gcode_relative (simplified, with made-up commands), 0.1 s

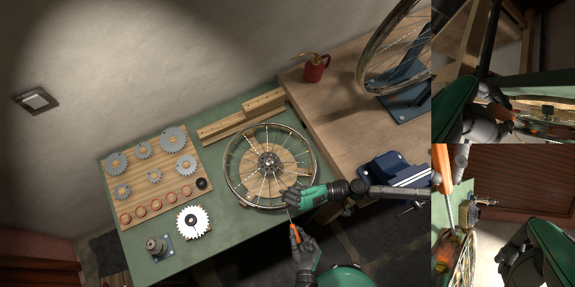R 554 -23 147, 83 36 -42, -25 92 31, 0, tips 21 44 80, 18 46 124, 6 44 75, -10 40 66, -23 39 60. L 440 8 56, 95 -28 16, 5 61 79, 11, tips 15 -32 124, 24 -58 125, 6 -58 124, -10 -43 56, -22 -41 51. Base. Camera 387 207 1181, 39 -13 -91, -54 -83 -11

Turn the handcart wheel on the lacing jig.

T2 G91 G1 X0.3 Y0.1 Z0.4 A0.0 B0.0 C0.0 S0.0
